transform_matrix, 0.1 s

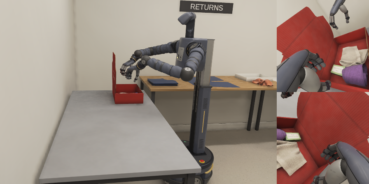R 546 -165 181, 13 7 -99, 88 45 15, 54, tips 15 12 124, 21 81 126, 4 81 125, -13 81 121, -27 84 109. L 552 143 203, 14 -22 -97, -53 81 -26, 38, tips 15 -21 124, 21 -73 125, 4 -73 125, -13 -74 122, -27 -76 110. Base. Camera 891 1976 586, -20 -95 -25, -98 20 3
right matrix: -0.457 0.880 0.130 0.546 0.889 0.451 0.072 -0.165 0.005 0.149 -0.989 0.181; gripper: 0.054; thumb: 0.015 0.012 0.124; index: 0.021 0.081 0.126; middle: 0.004 0.081 0.125; ring: -0.013 0.081 0.121; little: -0.027 0.084 0.109
left matrix: -0.838 -0.527 0.141 0.552 -0.545 0.810 -0.216 0.143 -0.001 -0.258 -0.966 0.203; gripper: 0.038; thumb: 0.015 -0.021 0.124; index: 0.021 -0.073 0.125; middle: 0.004 -0.073 0.125; ring: -0.013 -0.074 0.122; little: -0.027 -0.076 0.110
base: 0.000 0.000 0.000

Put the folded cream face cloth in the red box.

right matrix: -0.312 0.943 0.115 0.549 0.950 0.311 0.033 -0.154 -0.005 0.119 -0.993 0.174; index: 0.021 0.082 0.125; ring: -0.013 0.082 0.121
left matrix: -0.838 -0.527 0.141 0.552 -0.545 0.810 -0.216 0.144 0.000 -0.258 -0.966 0.203; little: -0.028 -0.076 0.110
